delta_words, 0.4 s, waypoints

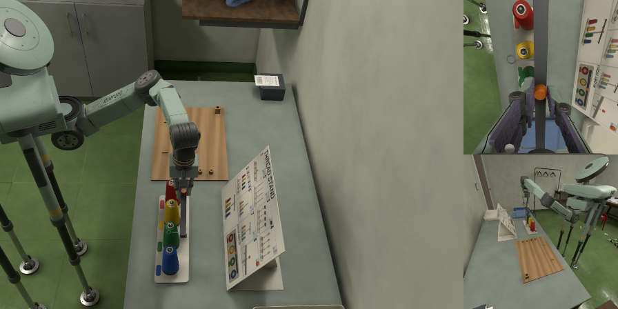R -60 1104 823, 0 100 0, 100 0 6, 18. Base. Camera 2187, 6 74 66, 100 -8 0

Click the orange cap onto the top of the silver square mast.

R left 1 up 1 tipaway 0 close 8 B500500500
